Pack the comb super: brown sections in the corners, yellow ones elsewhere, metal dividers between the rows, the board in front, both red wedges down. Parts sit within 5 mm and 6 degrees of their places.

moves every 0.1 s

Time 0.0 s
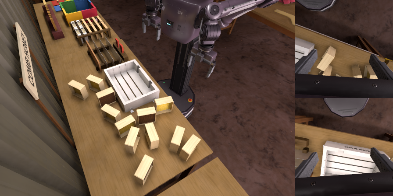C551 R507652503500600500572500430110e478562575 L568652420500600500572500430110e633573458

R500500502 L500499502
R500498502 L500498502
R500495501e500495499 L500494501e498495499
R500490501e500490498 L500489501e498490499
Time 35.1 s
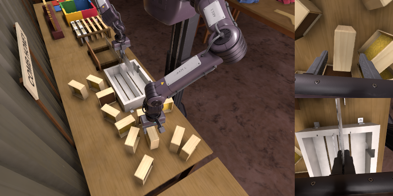C551 R461686487500600500587500548001e421585546 L508696355500600500405500470065e562575363

R532501461
R532501462
R531501463
R527501468e511510452
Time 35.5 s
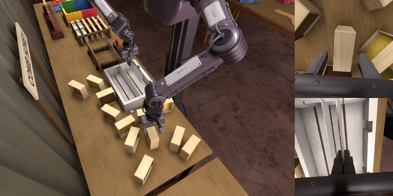C551 R475686469500600500588500548001e423594521 L508696355500600500405500470065e562575363

R523502474e509499456
R516508482e509499468
R510513488
R506515495
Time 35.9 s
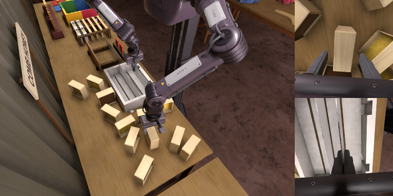C551 R481691462500600500588500548001e427595506 L508696355500600500405500470065e562574363

R502513500
R500508502
hold
hold
hold
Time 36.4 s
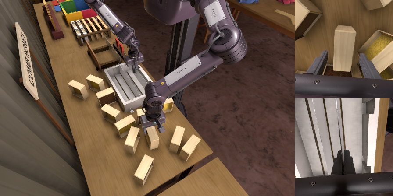C551 R481694461500600500587500548001e428598506 L508696355500600500405500470065e562574363

hold
hold
R500499502
hold
R500499502
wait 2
R501505502
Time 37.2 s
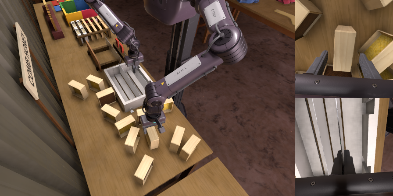C551 R481694462500600500587500548001e428597507 L508696355500600500405500470065e562574363

R502510503
R502507502
R500503501
hold
